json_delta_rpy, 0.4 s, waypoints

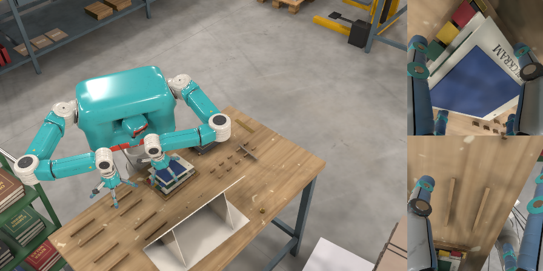R 382 -144 94, 2 0 -100, -100 4 -2, 126, tips 0 -73 123, 95 0 110, 0 72 124, -96 0 109. L 326 93 75, -9 17 -98, -88 -47 0, 124, tips 0 68 124, 80 0 120, 0 -69 124, -84 0 118. Base. Camera 1537 -59 1494, -68 19 -71, 31 95 -4

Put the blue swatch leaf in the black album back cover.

{"right": {"position": {"x": -0.2, "y": 0.1, "z": 0.0}, "thumb": {"thumb_x": 0.0, "thumb_y": 0.3, "thumb_z": 0.0}, "index": {"index_x": 1.3, "index_y": 0.0, "index_z": -1.5}, "middle": {"middle_x": 0.0, "middle_y": -0.7, "middle_z": 0.1}, "ring": {"ring_x": 0.6, "ring_y": 0.0, "ring_z": 0.5}}, "left": {"position": {"x": -0.5, "y": 0.0, "z": -10.9}, "rotation": {"roll": -0.1, "pitch": 0.0, "yaw": 0.0}, "grip": 0.86, "thumb": {"thumb_x": 0.0, "thumb_y": -27.7, "thumb_z": 3.1}, "index": {"index_x": -0.3, "index_y": 0.0, "index_z": 0.2}, "middle": {"middle_x": 0.0, "middle_y": 43.9, "middle_z": 2.0}, "ring": {"ring_x": -0.9, "ring_y": 0.0, "ring_z": -0.3}}}
